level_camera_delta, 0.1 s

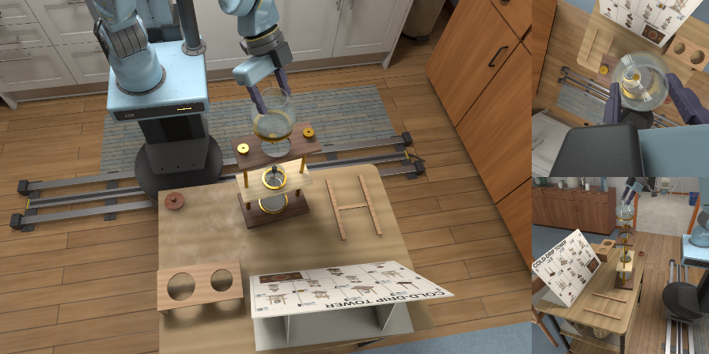R 37 521 494, 36 86 -37, -70 -1 -71, 55. Base. Camera 1742, 0 87 50, 100 0 0

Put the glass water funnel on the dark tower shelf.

R509520514501497500491 B500500500
